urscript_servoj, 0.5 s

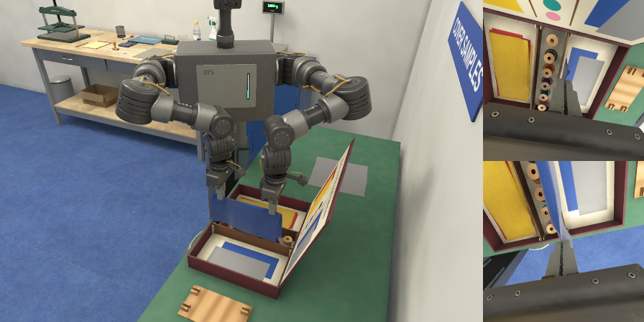R joints 99 3 -110 114 -68 1 137, 408 -38 1003, -1 0 -100, 88 -47 -1, 2. L joints 98 17 -110 104 -71 3 58, 496 128 1005, 0 0 -100, 88 -47 0, 2. Torso joints 839. Base. Camera 1317 -41 1752, -83 7 -56, 8 100 0
servoj([1.7366, 0.0587, -1.9263, 1.9879, -1.1857, 0.0225, 2.3867]) # right
rq_move(251) # right
servoj([1.7109, 0.2993, -1.9224, 1.8138, -1.2384, 0.0552, 1.0067]) # left
rq_move(251) # left
set_torso([0.839])
set_base([0.000, 0.000, 0.0000])

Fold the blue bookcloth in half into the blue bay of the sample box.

servoj([1.7343, 0.0598, -1.9289, 1.9771, -1.1840, 0.0252, 2.3757]) # right
rq_move(253) # right
servoj([1.7083, 0.2971, -1.9249, 1.8005, -1.2364, 0.0582, 0.9956]) # left
rq_move(255) # left
set_base([0.008, 0.000, -0.0001])
